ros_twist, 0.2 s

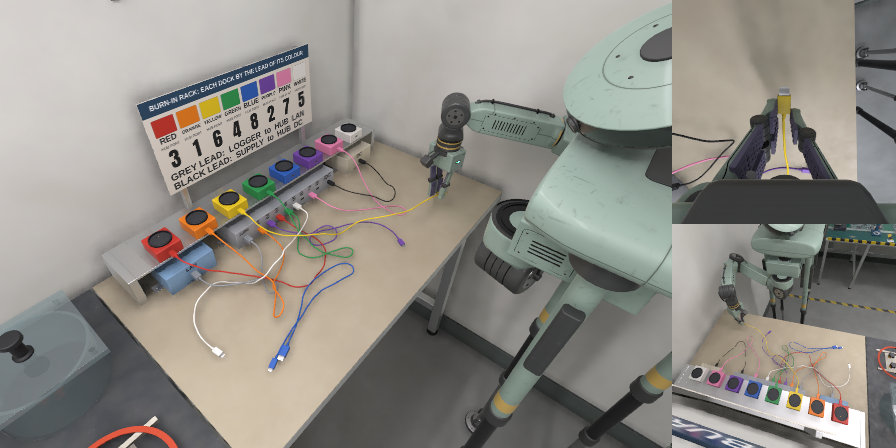R 500 -209 921, 0 0 -100, -96 28 0, 15. Base. Camera 150 638 1582, 49 -56 -67, -76 -66 -1

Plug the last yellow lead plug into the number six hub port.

twist: {linear: {x: 0.075, y: 0.062, z: 0.033}, angular: {x: 0.01, y: -0.01, z: 0.66}}
gripper: {position: 0.008}
cmd_vel: {linear: {x: 0.000, y: 0.000}, angular: {z: 0.00}}
